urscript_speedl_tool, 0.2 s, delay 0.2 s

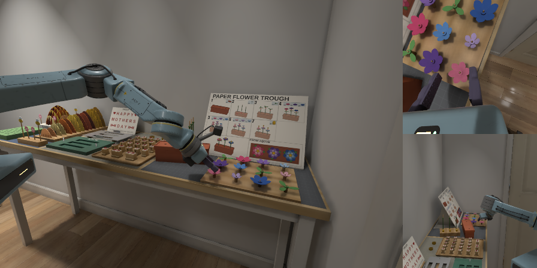R 42 247 519, 69 71 11, 16 0 -99, 56. Camera 1084, 0 26 97, 100 -2 0

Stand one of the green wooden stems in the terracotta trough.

speedl(in_tool([-0.010, -0.015, 0.007, 0.00, 0.00, 0.00]), a=5)
rq_move(56)
